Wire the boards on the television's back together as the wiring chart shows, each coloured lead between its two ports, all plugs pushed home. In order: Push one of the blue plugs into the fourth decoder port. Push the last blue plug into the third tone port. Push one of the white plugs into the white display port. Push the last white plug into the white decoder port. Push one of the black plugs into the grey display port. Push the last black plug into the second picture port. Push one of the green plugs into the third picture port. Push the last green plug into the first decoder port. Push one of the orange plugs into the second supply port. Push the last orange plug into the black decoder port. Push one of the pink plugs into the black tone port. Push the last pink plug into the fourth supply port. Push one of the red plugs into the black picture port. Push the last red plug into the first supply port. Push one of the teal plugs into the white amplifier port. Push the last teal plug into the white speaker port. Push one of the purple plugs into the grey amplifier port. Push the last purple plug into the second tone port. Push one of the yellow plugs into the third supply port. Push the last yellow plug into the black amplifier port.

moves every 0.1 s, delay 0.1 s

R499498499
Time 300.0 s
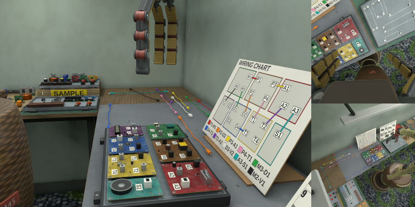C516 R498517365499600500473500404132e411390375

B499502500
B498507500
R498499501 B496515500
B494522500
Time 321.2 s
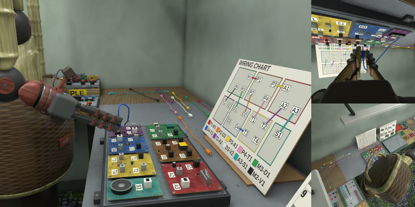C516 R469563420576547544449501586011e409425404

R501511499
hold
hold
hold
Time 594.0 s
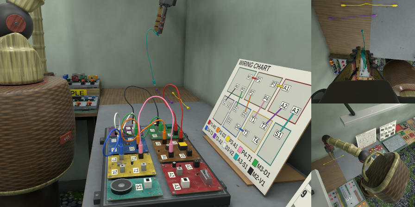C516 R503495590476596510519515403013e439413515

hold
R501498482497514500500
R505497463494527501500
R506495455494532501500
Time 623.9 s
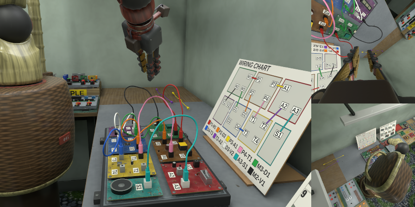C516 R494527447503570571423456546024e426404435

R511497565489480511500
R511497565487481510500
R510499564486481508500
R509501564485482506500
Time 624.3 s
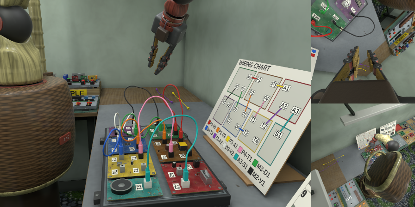C516 R499527475471580553419450531024e438404452

R509505563483483505500
R508510562483484503500
R507514561483485499500
R505516560482486496500
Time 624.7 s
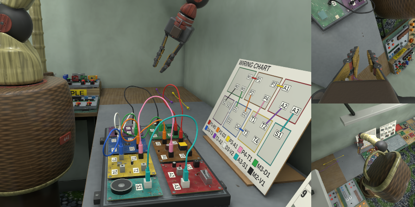C516 R504531503455587520415452523024e447409473

R505516560482486493500
R505518561483486492500
R504519561484487490500
R504519561485488488500
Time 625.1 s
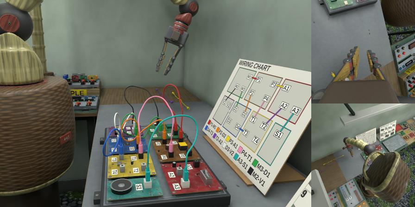C516 R506539530463592485407465515024e451417498

R504519561487488486500
R504520561488488484500
R503520561491489482500
R503521561493489482500
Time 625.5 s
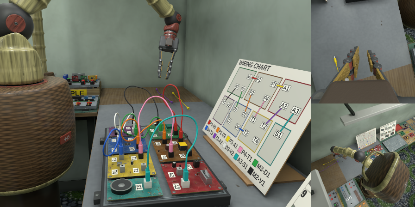C516 R509548557488591461401488502024e449429522

R504521561495490482500
R505523560496490481500
R505528558498490482500
R505535552500491483500
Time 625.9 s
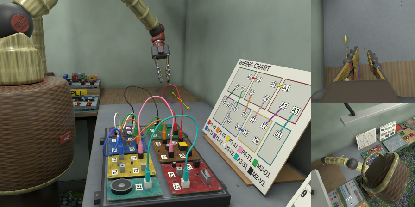C516 R511559585519587454402514487024e442443542

R509541531501493486500
R512544509501495490500
R513536493501497495500
R511524488
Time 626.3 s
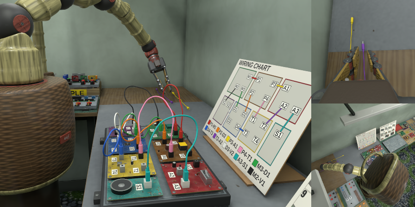C516 R515577597537581456407530478024e439461553

R507510491501499499500
hold
hold
hold
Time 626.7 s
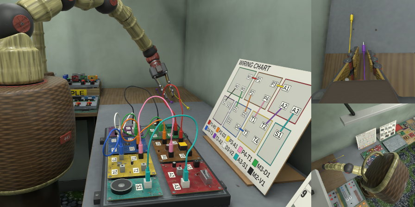C516 R517582595539581457408532477024e440464553

hold
hold
R499498498
R499498497
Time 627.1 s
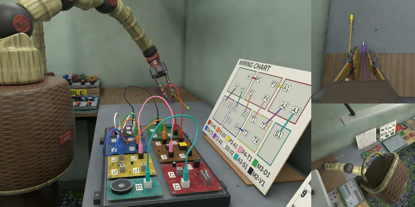C516 R517582594539581457408531477024e440464553

R499497497
hold
hold
hold
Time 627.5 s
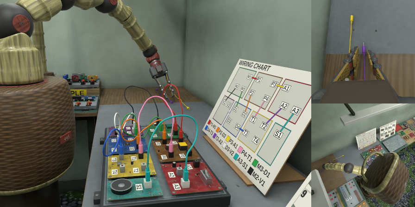C516 R518581594539581457408532477024e440464552

R499499498
R500499496501501500500
R500499494
R500499494
R499500494500500501500
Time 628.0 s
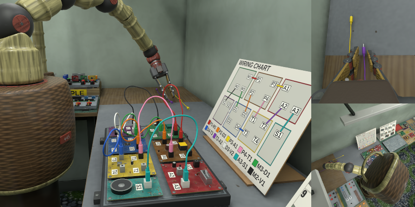C516 R518582592538582457408532478024e441463552

R499500495
R500501496501501500500
R501502498
R501502498500500500500
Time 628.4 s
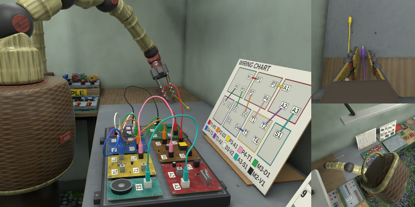C516 R518583591537582457407531479024e442463551

R501502498
R500501498
R500501497
R500501496
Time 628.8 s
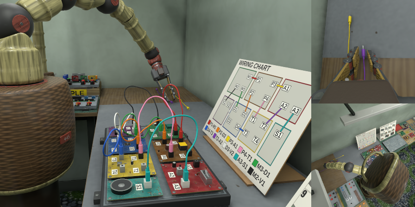C516 R519585590537582457407531479024e442465551

R501501495
R501501496
R500501496
R498498500
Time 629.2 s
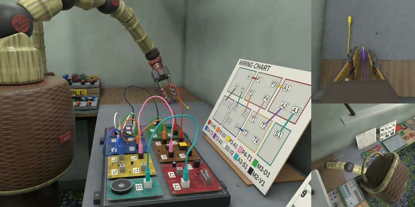C516 R520586589537582457407531479024e443465551

hold
hold
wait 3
R499499499500500500484
R499501499
